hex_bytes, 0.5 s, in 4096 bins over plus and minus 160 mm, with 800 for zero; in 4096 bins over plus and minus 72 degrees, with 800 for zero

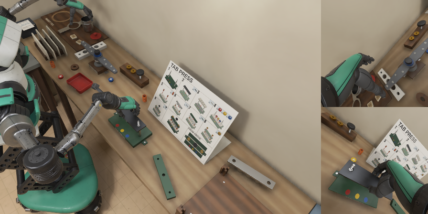R -151 942 755, 1 100 2, 78 -2 62, 37, tips 14 23 124, 21 73 125, 5 77 126, -12 68 121, -27 72 109. L -451 806 1323, 0 100 0, -91 1 -41, 96, tips 15 12 123, 21 -106 124, 4 -106 125, -13 -107 122, -28 -104 102. Base. Camera 1064, 0 77 64, 100 0 0

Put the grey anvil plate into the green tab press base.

80A7F7A4B80180080EC3E800800800800800800800800800800800800800800800800800800800800800000800800800800800800800800800800800800800800800800800800
